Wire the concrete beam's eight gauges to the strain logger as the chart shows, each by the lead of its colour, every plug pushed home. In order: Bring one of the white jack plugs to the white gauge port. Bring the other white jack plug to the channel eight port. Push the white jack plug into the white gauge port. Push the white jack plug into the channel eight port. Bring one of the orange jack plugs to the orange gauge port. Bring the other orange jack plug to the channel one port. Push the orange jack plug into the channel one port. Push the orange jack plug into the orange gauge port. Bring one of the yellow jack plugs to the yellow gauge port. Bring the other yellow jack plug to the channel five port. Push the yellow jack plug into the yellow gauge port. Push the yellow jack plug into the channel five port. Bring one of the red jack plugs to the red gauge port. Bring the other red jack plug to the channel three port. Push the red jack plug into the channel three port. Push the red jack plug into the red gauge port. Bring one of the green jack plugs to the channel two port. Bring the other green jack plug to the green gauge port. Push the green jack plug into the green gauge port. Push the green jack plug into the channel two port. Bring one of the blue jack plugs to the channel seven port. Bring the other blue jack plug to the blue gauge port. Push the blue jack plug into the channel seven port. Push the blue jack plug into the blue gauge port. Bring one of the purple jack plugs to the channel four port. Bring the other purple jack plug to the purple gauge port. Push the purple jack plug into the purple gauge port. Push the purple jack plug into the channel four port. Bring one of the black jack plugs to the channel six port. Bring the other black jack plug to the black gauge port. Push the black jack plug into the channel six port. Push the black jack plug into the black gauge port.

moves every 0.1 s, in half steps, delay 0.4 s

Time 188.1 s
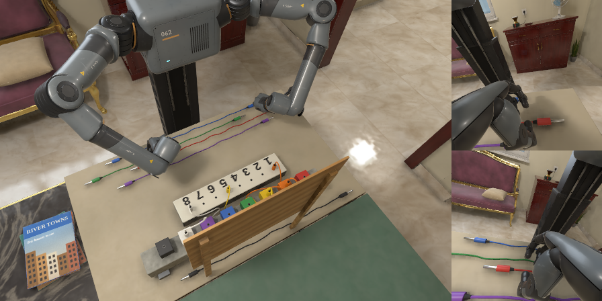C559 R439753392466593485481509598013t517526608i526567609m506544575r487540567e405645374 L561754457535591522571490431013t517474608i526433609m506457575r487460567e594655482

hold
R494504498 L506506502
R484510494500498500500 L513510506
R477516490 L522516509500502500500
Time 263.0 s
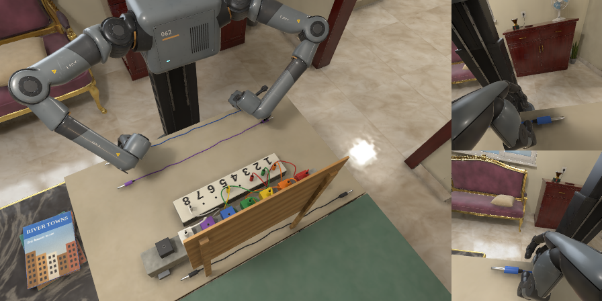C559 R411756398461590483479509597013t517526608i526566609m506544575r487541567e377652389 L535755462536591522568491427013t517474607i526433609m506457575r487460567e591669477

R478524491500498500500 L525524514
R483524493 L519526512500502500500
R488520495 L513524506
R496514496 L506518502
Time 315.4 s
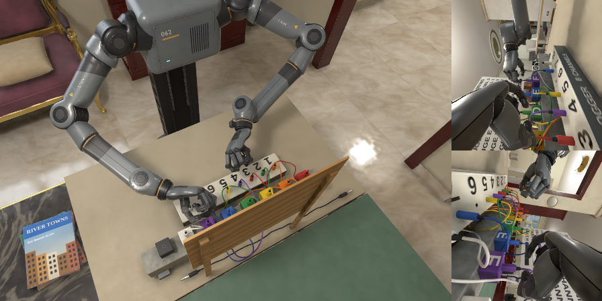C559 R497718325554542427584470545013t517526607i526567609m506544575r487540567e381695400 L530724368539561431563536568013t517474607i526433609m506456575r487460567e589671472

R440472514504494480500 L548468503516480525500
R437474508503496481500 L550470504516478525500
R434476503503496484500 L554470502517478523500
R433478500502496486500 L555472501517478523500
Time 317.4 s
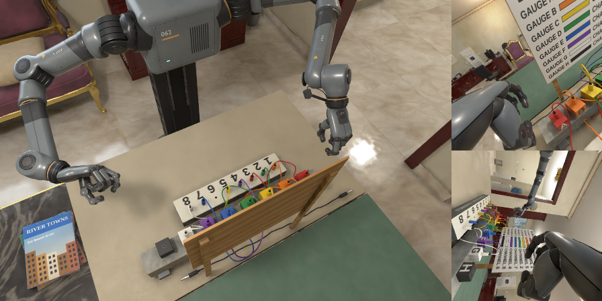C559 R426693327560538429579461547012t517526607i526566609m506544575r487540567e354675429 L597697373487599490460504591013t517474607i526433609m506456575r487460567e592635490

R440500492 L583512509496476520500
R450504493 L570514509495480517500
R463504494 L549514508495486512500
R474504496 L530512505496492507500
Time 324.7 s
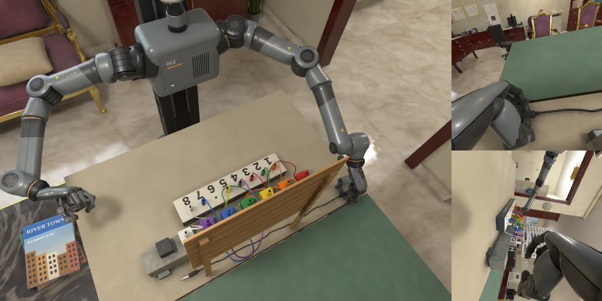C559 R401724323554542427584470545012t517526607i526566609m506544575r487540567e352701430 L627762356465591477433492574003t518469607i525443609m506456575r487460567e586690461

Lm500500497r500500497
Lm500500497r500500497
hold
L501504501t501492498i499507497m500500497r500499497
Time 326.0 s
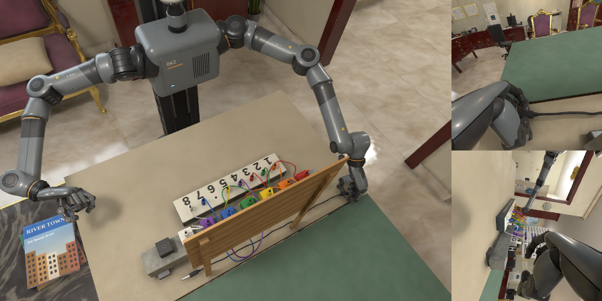C559 R402724323554542427584470545012t517526607i526566609m506544575r487540567e352701430 L627760356464591478433492574000t515466606i525444608m506455565r487458558e587689462

R500498500
R500492500e500494500 L500494500e498490496
R500480500e500482500 L500482500e498476496
R500468500e500468500 L500466500e499466499
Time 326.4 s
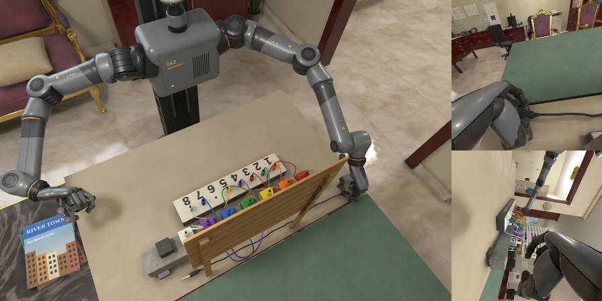C559 R402724323554542427584470545012t517526607i526566609m506544575r487540567e352701430 L627759356464591478433492574000t515466607i525444609m506455564r486457557e587689462

R500456503e500458500 L499456501e500460500
R500448503e499454501 L500448503e501452501
R500450500e500456500 L501450501e501454501
R501452499e500456500 L500452500e500456500
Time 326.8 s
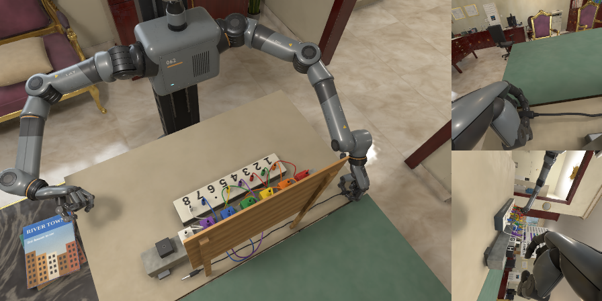C559 R402721323554542427584470545012t517526607i526566609m506544575r487540567e352699430 L627756356464591478433492574000t515466607i525444609m506455564r486457557e587686461

R500458500e500456500 L500458500e499458499
R500456500e500456500 L500456500e499456499
R500454500e500456500 L499454501e500456500
R500454500e500454500 L499456501e500456500
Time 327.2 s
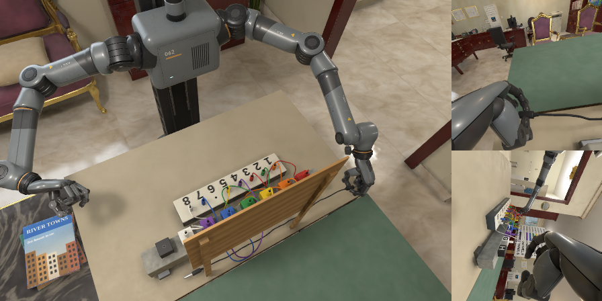C559 R402709323554542427584470545012t517526607i526566609m506544575r487540567e352687430 L627744356464591478433492574000t515466607i525444609m506455564r486457557e587674462

R499456501e500454500 L501456501e499456499
R499456501e500456500 L501456501e499456499
R500458500e500456500 L500456500e499456499
R500466500e500458500 L500466500e498462496
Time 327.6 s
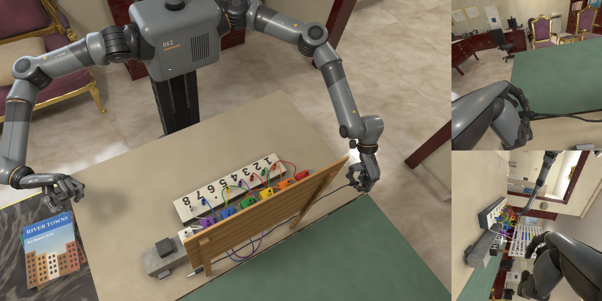C559 R402700323554542427584470545012t517526607i526566609m506544575r487540567e352679430 L627735356464591478433492574000t515466607i525444609m506455564r486457557e587667462

R500478500e500470500 L500478500e498472496
R500492500
hold
Lt507484492i499516489
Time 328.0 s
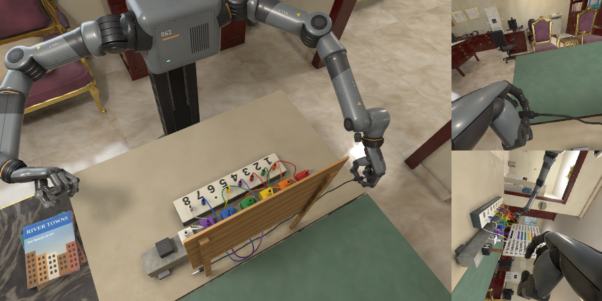C559 R402691323554542427584470545012t517526607i526566609m506544575r487540567e352669430 L627726356464591478433492574000t515466607i525444609m506455564r486457557e587657462

hold
hold
hold
hold
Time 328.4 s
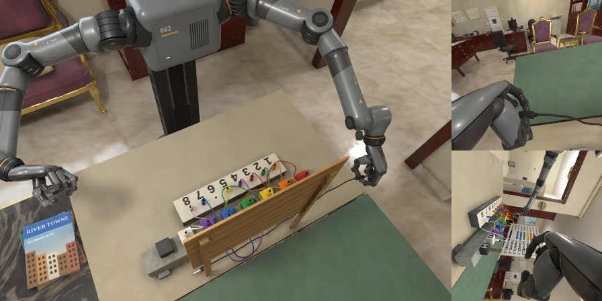C559 R402689323554542427584470545012t517526607i526566609m506544575r487540567e352666430 L627725356464591478433492574000t516466607i525444609m506455564r486457557e587653461

L500496500499502499500
L499494501497502495500
L500484503496504489500
L502468504495504488500t506485493i499515490r500500499
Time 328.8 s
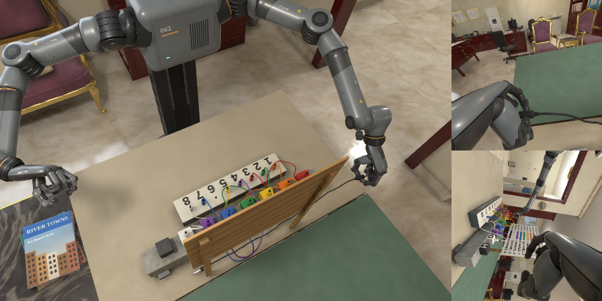C559 R402689323554542427584470545012t517526607i526566609m506544575r487540567e352666430 L627724356464591478433492574000t517466607i525444609m506455564r486457557e587653461

L504450504494506486500t505488495i499512492m500500499
L506436505493506483500t505490496i499511493
L509418505495506485500
L509404508495506488500e508454531
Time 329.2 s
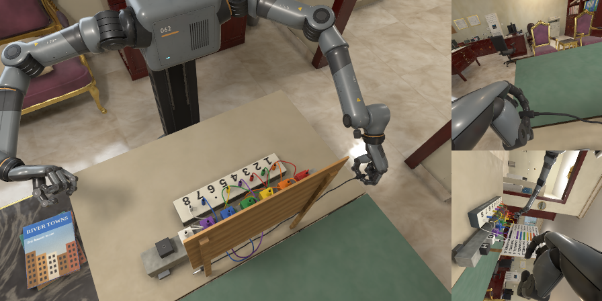C559 R402689323554542427584470545012t517526607i526566609m506544575r487540567e352666430 L627722356469592477434497575000t517466607i525444609m506455564r486457557e588651463

L510396506495506488500e505454528
L509394505495506488500e502456525
L507396507496506489500e500462521
L506394505495506490500e498464520
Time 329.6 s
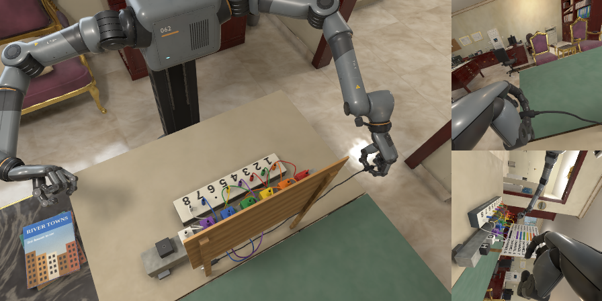C559 R402689323554542427584470545012t517526607i526566609m506544575r487540567e352666430 L629707357479594474438508578001t518467607i525444609m506455563r486457556e590644470

L507394504494506489500
L504394504495506488500
L503394503496506489500
L503392503495506490500
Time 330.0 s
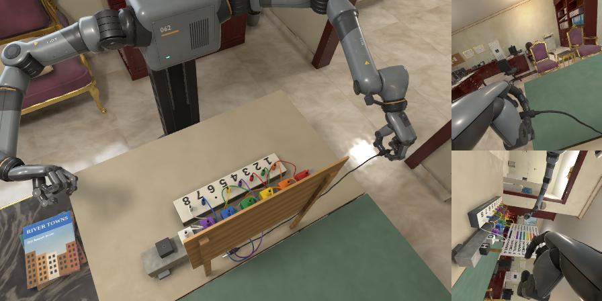C559 R402689323554542427584470545012t517526607i526566609m506544575r487540567e352665430 L631680359487595470443518580001t518467607i525444609m506455563r486457556e591632477

L501396501497504492500e489470498
L501394501497504492500e487468494
L499396501498504493500e487472488
L499406504497504495500e488474487
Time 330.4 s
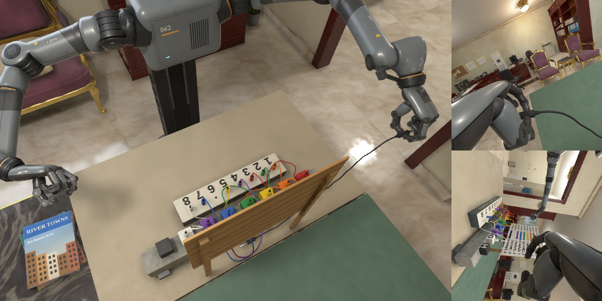C559 R402689323554542427584470545012t517526607i526566609m506544575r487540567e352665430 L632657359494594467449525582001t518467607i525444609m506455563r486457556e590627479

L498414506
L495424509498502496500
L494436510
L492444515
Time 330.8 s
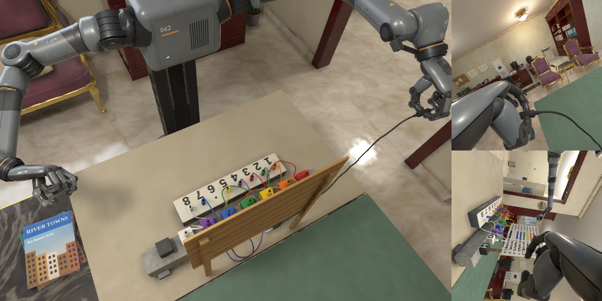C559 R402689323554542427584470545012t517526607i526566609m506544575r487540567e352665430 L633637360498594465452529583001t518467607i525444609m506455563r486457556e588622478

L493450517
L493454517
L493454517
L490454518
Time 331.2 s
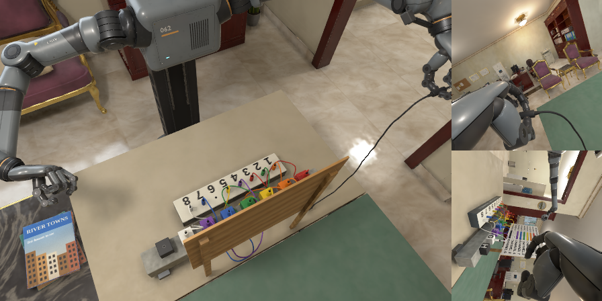C559 R402689323554542427584470545012t517526607i526566609m506544575r487540567e352665430 L631620362499593464454532583002t519468608i525444609m506455563r486457556e585616476

L490456518
L490456518
L490454518e489478501
L491454519t502488494i499510494m500500501r500500501
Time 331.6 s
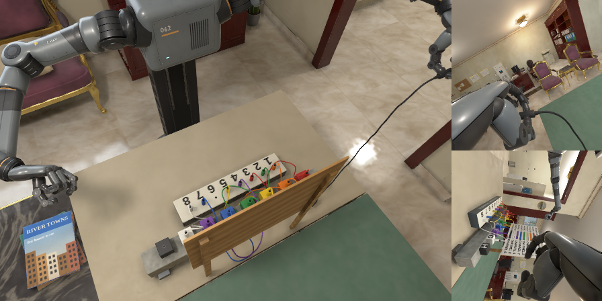C559 R402689323554542427584470545012t517526607i526566609m506544575r487540567e352665430 L629610366499593464454532583002t519468608i525444608m506455563r486457556e584613476

L491454519
L490456518
L488458519
L489462525500502500500t504486493i499513492
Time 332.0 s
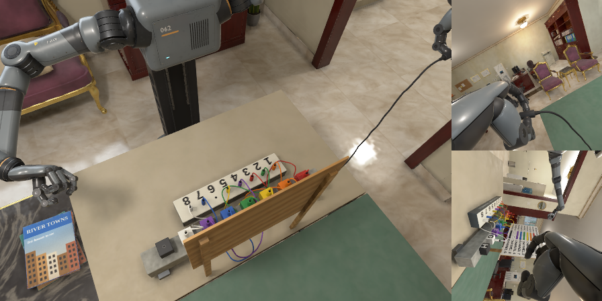C559 R402689323554542427584470545012t517526607i526566609m506544575r487540567e352665430 L627600370499593464454532583002t518468608i525444609m506455563r486457556e581609477

L485466532499504499500t504483492i499515491
L480472541499504499500t504482491i499516490
L473482551499506499500
L472490558497510500500
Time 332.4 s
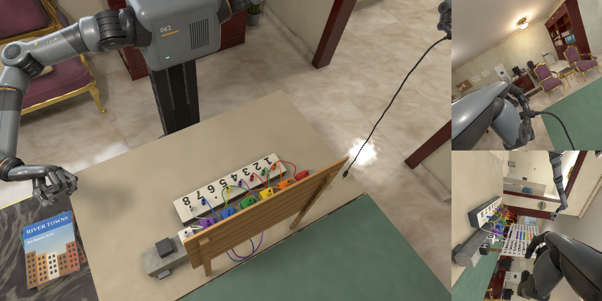C559 R402689323554542427584470545012t517526607i526566609m506544575r487540567e352665430 L625591374499593464454532583001t518467607i525444609m506455564r486457557e580606477

L470496564497512500500t505481490i499516489e513510573
L467500567499512499500t506479488i499518487
L464500567496512499500t506477486i499520485
L463498569496512499500t506476486i499521485
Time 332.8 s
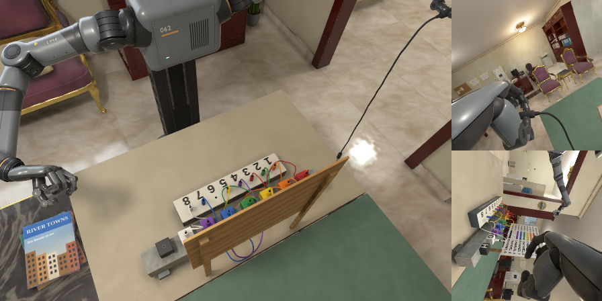C559 R402689323554542427584470545012t517526607i526566609m506544575r487540567e352665430 L620587383499593463458534584001t517467607i525445609m506455564r486457557e581607484

L464498567499512499500
L464500567499512499500
L466500569497512500500
L466500569497512500500
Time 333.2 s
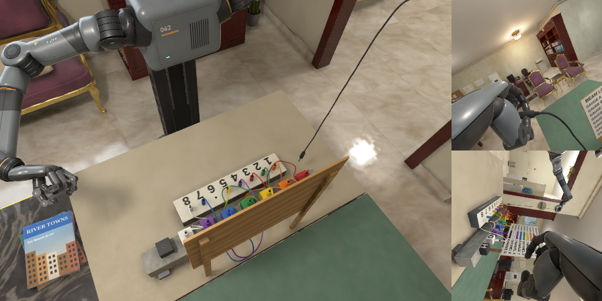C559 R402689323554542427584470545012t517526607i526566609m506544575r487540567e352665430 L612587400497591459467537587000t517466607i525445608m506455564r486457557e584612504

L466498569497514500500
L465498570497514500500
L466500566499512499500
L467500561497510497500
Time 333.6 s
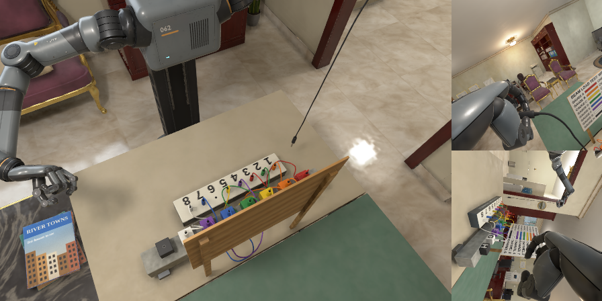C559 R402689323554542427584470545012t517526607i526566609m506544575r487540567e352665430 L605587413495591458474540588000t516466607i525445609m506455564r486457557e584615514

L472498553497510500500
L478498542499508501500
L485500529500506500500
L491500519500504500500t507478487i499520486
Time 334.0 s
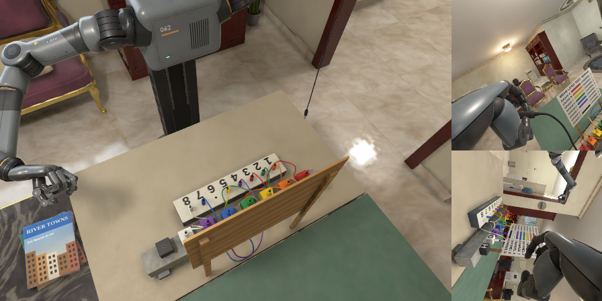C559 R402689323554542427584470545012t517526607i526566609m506544575r487540567e352665430 L597587427493590456482542589000t516466607i525445609m506455564r486457557e581621526

L495500509t507482490i499516489m500500499r500500499
Lt506483491i499515490
hold
hold
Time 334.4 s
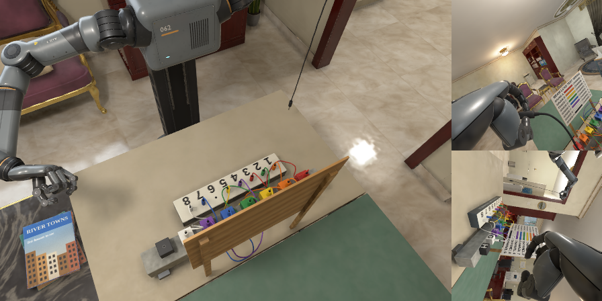C559 R402689323554542427584470545012t517526607i526566609m506544575r487540567e352665430 L593587436491589455487544589000t516466607i525445609m506455564r486457557e579624532

hold
hold
hold
hold
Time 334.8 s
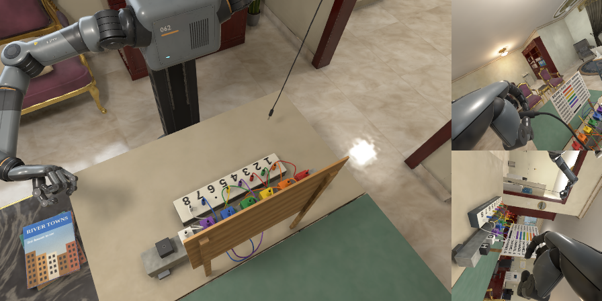C559 R402689323554542427584470545012t517526607i526566609m506544575r487540567e352665430 L592587436491589455487544589000t517467607i525445609m506455563r486457556e579625533

hold
hold
hold
hold
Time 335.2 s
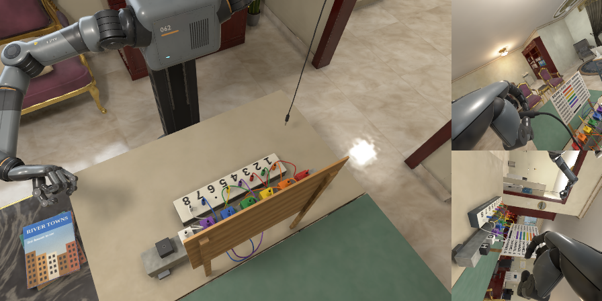C559 R402689323554542427584470545012t517526607i526566609m506544575r487540567e352665430 L592587436491589455487544589000t517467607i525445609m506455563r486457556e579625533

hold
L493498496499502499500
L481498491499504499500
L465500482499506499500
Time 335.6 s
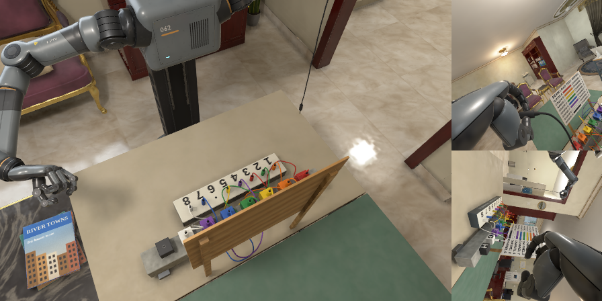C559 R402689323554542427584470545012t517526607i526566609m506544575r487540567e352665430 L592587436491589455487544589000t517467607i525445609m506455563r486457556e579625533

L452500476497508500500
L439500467497510500500
L427500462496510499500
L420500458496512499500
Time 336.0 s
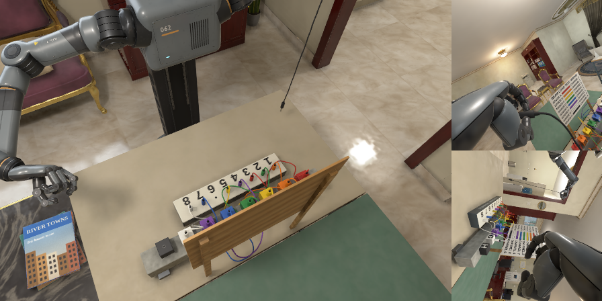C559 R402689323554542427584470545012t517526607i526566609m506544575r487540567e352665430 L590587435490589455489544589000t517467607i525445609m506455563r486457556e579625533

L417500455496514499500
L415500454496514499500
L417500455494514500500
L415500454493514499500t506483491m500500501
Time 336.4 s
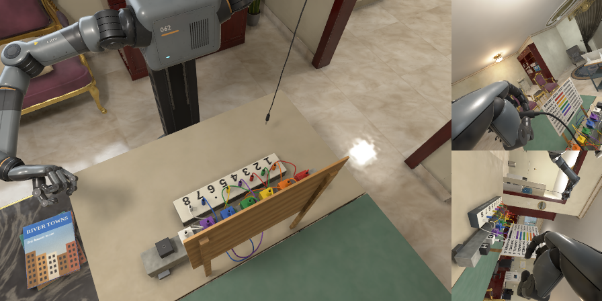C559 R402689323554542427584470545012t517526607i526566609m506544575r487540567e352665430 L573587426487588453497547588000t517467607i525445609m506455563r486457556e579623530

L415500457493514499500t507480489i499517488
L415500457494514500500t506481490i499516489e504474466
L417498455494514500500t506482490
L414498456496514499500t506480489i499517488
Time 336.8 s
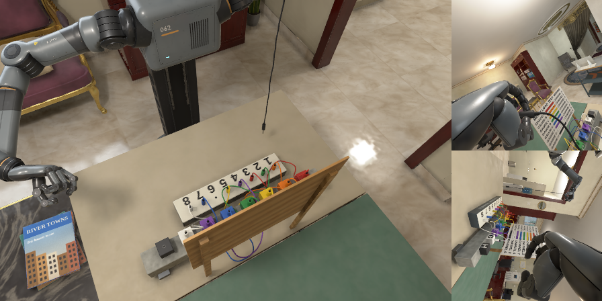C559 R402689323554542427584470545012t517526607i526566609m506544575r487540567e352665430 L556587417484586452506549587000t517467607i525445609m506455563r486457556e581620526

L417502455496512499500t507478487i499519486
L417500455493514499500t506479488
L417500455494514500500t506478487e493468451
L417500455494514500500t507476485i499521484
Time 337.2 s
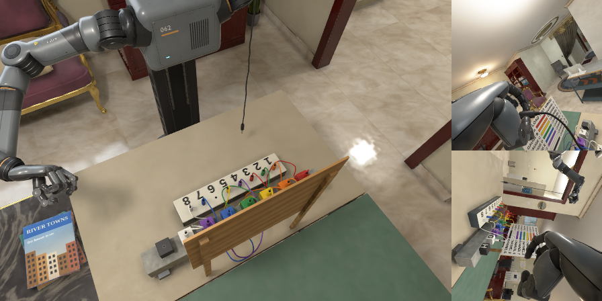C559 R402689323554542427584470545012t517526607i526566609m506544575r487540567e352665430 L535587406479585451517553583000t517467607i525445609m506455564r486457556e582613515

L415500457493514502500
L417500455493512502500
L417500455494512500500t507477486
L417500455494514500500e475470438
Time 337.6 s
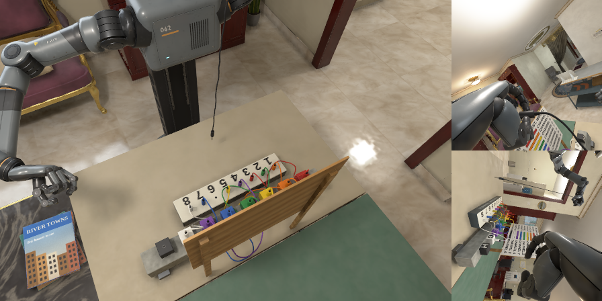C559 R402689323554542427584470545012t517526607i526566609m506544575r487540567e352665430 L519587397475583450524555580000t517466607i525445609m506455564r486457556e582607506

L417500455494514500500e472472441
L415500457492514501500e469474438
L417500455493514502500e465478437
L417500455494512500500
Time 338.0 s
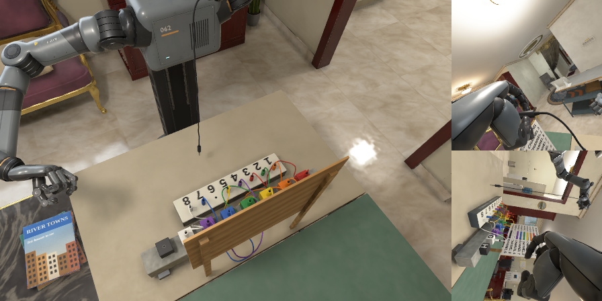C559 R402689323554542427584470545012t517526607i526566609m506544575r487540567e352665430 L498587386469581450533558574000t517466607i525445609m506455564r486457556e577599489

L418500457494512500500
L418498457493514502500
L417498455493514502500e450488439
L417500455493512502500e444490442
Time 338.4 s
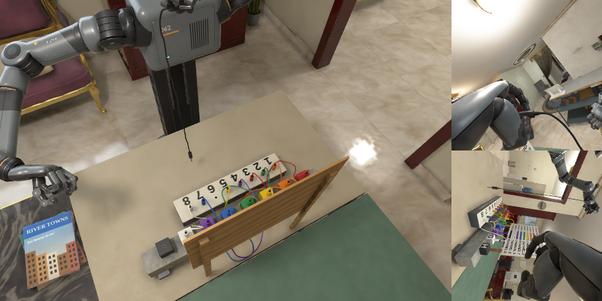C559 R402689323554542427584470545012t517526607i526566609m506544575r487540567e352665430 L479587376465579450541561568000t517466607i525445609m506455564r486457556e569594475

L417500455493512502500e440496441
L424504459494512500500e444502445
L430508462494512500500e447506451
L443518468496510502500e457510462
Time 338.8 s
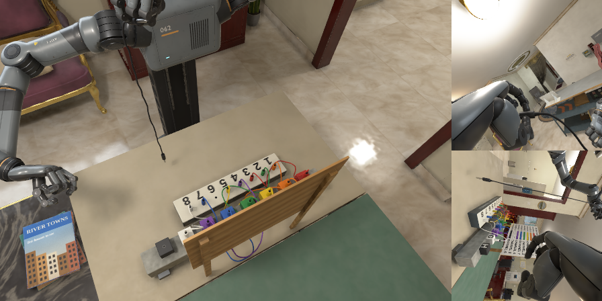C559 R402689323554542427584470545012t517526607i526566609m506544575r487540567e352665430 L462587368460577451547563562000t517466607i525445609m506455564r486457556e561592464

L457530476497506503500
L476540484497504503500
L492548491t507480488i499518487m500500499
L511554496t506484492i499515491m500500498r500499499
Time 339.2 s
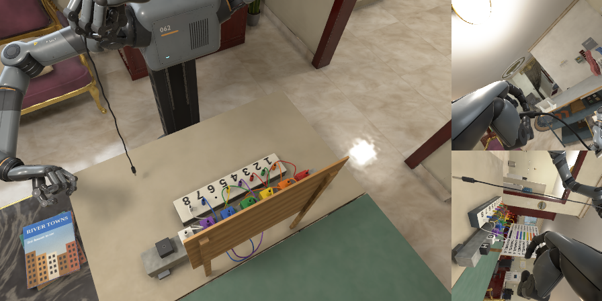C559 R401689323554542427584470545012t517526607i526566609m506544575r487540567e352665430 L444589358455576453553565554000t517466607i525445609m506455564r486457556e546593450

L524556500t506488494i499511494
L538556499t506489494i499510494
L548554500500502500500i499511493m500500501r500500501
L557550499
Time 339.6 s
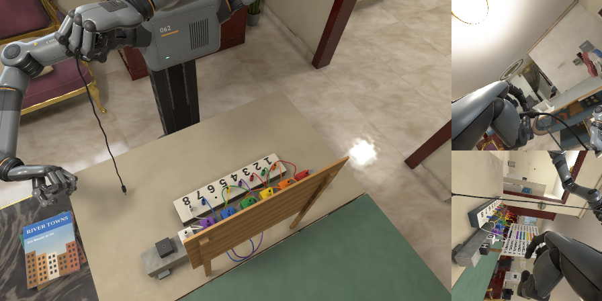C559 R401689323554542427584470545012t517526607i526566609m506544575r487540567e352665430 L441599356454575452553566553000t517466607i525445609m506455563r486457556e546596447

L561548501
L564548500500500500500
L565548502t502489495
L567548500
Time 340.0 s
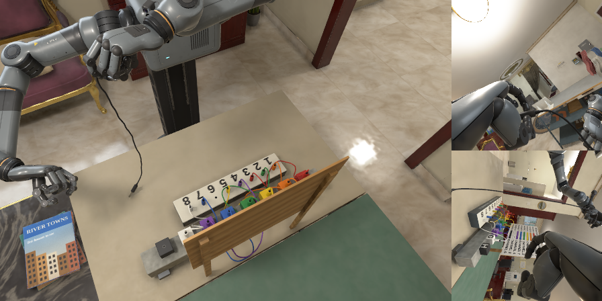C559 R402689323554542427584470545012t517526607i526566609m506544575r487540567e352665430 L451611355453575452553567552001t520467607i525444610m506455563r486456556e557605446

L567548500t502488495i499513492r500501500
L567552503503496500500
L570556506506494500500t502489495i499512492
L571558507508490499500e539522537
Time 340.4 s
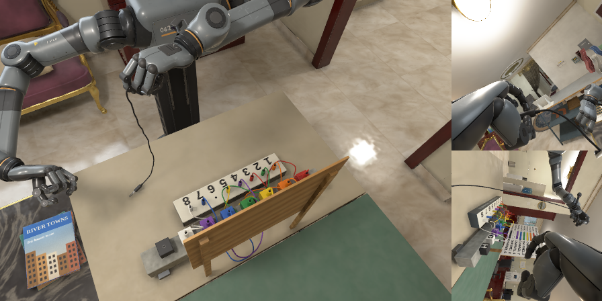C559 R402689323554542427584470545012t517526607i526566609m506544575r487540567e352665430 L464620355453574452553567552001t520467607i525444610m506455563r486456556e566612448

L574560510508488499500t503488495i499513492
L577564512511486499500t503489495i499512492
L582564514513484501500
L580564515513482501500t503488495i499513492
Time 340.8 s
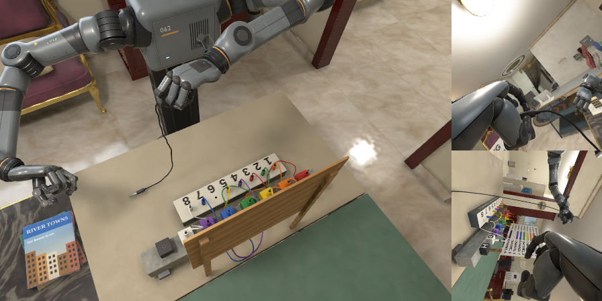C559 R402689323554542427584470545012t517526607i526566609m506544575r487540567e352665430 L481634356456576452550565557001t519467607i525444610m506455563r486457556e578621456

L579566517513480501500
L578568518514480499500i499512492
L575570521516480500500t502489496
L572570524516478503500
